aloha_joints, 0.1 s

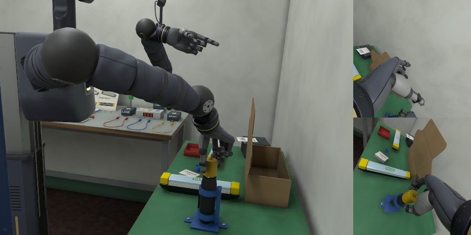R joints 115 65 -129 108 -74 36 162, 513 -260 185, -1 0 -100, 65 76 -1, 44, tips 14 17 124, 24 76 125, 6 77 126, -10 41 66, -21 40 59. L joints 71 17 -44 132 20 -102 143, 502 -9 517, 56 -81 -14, -80 -58 17, 72, tips 15 12 123, 16 -105 124, 6 -43 75, -10 -40 66, -21 -39 60. Torso joints 726. Base. Camera 373 -1054 516, 5 97 -24, 100 -4 5
[1.247, 0.295, -0.768, 2.304, 0.353, -1.777, 2.492, 0.75, 0.015, 0.012, 0.123, 0.016, -0.105, 0.124, 0.006, -0.043, 0.075, -0.010, -0.040, 0.066, -0.021, -0.039, 0.060, 2.001, 1.131, -2.255, 1.883, -1.286, 0.620, 2.834, 0.46, 0.014, 0.017, 0.124, 0.024, 0.076, 0.125, 0.006, 0.077, 0.126, -0.010, 0.041, 0.066, -0.021, 0.040, 0.059, 0.726, 0.000, 0.000, 0.000]

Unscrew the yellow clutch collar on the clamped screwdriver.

[1.247, 0.294, -0.768, 2.304, 0.353, -1.778, 2.492, 0.74, 0.015, 0.012, 0.123, 0.015, -0.106, 0.124, 0.006, -0.043, 0.075, -0.010, -0.040, 0.066, -0.021, -0.039, 0.060, 2.002, 1.136, -2.254, 1.888, -1.291, 0.613, 2.834, 0.35, 0.015, 0.025, 0.124, 0.024, 0.068, 0.125, 0.006, 0.068, 0.126, -0.010, 0.041, 0.066, -0.021, 0.040, 0.059, 0.726, 0.000, 0.000, 0.000]
